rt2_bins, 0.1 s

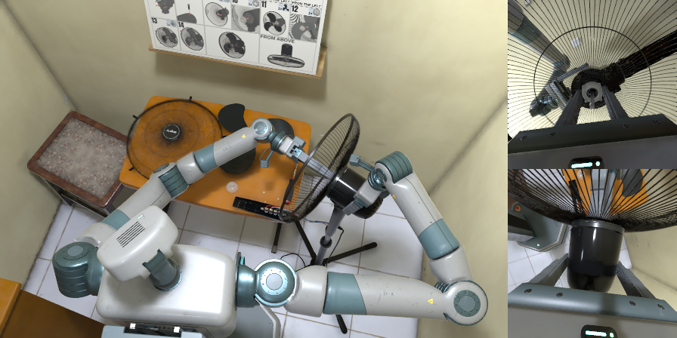R 382 -476 983, 12 15 -98, 83 -56 1, 108. L 440 -393 989, -55 -83 -1, 30 -19 -93, 49. Base. Camera -163 -246 2259, 43 6 -90, 8 -100 -3

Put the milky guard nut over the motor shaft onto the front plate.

0 128 128 128 128 128 128 60 128 128 128 105 93 129 165 128 128 128
